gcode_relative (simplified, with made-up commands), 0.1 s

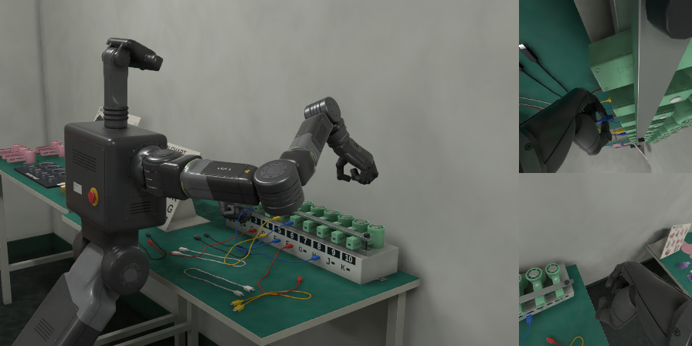R 472 -427 321, 14 26 -96, 65 -75 -11, 11, tips 17 29 106, 18 66 107, 6 43 74, -10 41 66, -22 39 60. L 525 79 107, 31 -95 1, 18 7 98, 0, tips 15 -37 106, 19 -54 108, 6 -45 62, -10 -43 56, -22 -41 51. Base. Camera -779 -1593 776, 60 76 -25, 78 -62 1

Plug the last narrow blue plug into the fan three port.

T1 G91 G1 X0.1 Y-0.3 Z-0.2 A0.0 B0.0 C0.0 S11.1
T2 G91 G1 X-2.2 Y10.4 Z-0.1 A0.3 B-0.1 C0.3 S0.0
M100 (base) -0.3 0.0 0.0
